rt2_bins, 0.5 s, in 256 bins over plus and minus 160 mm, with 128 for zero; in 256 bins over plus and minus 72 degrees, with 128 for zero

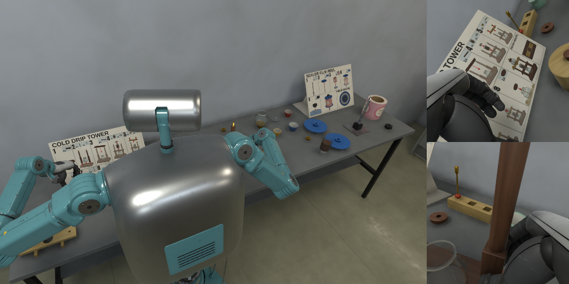R 352 -393 137, -5 54 -84, 99 11 2, 21, tips 15 27 124, 21 63 125, 3 64 126. L 403 340 222, 1 0 -100, -76 65 -1, 45, tips 15 -17 125, 21 -77 126, 4 -77 125. Base. Camera -526 133 1104, 68 -33 -65, -42 -91 2

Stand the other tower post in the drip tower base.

0 128 128 119 128 128 128 239 128 128 128 128 128 128 128 128 128 128 128 128 128 128 128 136 128 128 128 128 128 128 128 128 128 128 128 128
